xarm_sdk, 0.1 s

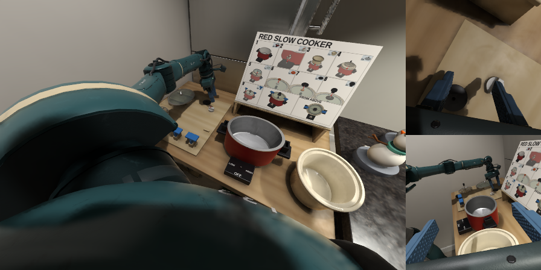R 521 -168 341, -17 97 -18, 99 17 0, 110. L 557 537 71, 19 -25 -95, -79 -62 0, 58. Base. Head 50 49. Camera 79 60 504, 42 51 -75, 77 -64 0
right.set_servo_cartesian([521.1, -168.0, 341.2, -179.8, -79.9, 99.7])
right.set_gripper_position(850)
left.set_servo_cartesian([556.5, 537.2, 70.9, 179.9, -18.6, -51.9])
left.set_gripper_position(450)
base.move(0.0, 0.0, 0.0)
head.move(50.2, 48.6)

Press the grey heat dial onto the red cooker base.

right.set_servo_cartesian([520.9, -167.8, 341.1, -179.8, -79.9, 99.8])
base.move(0.0, -0.1, 0.0)
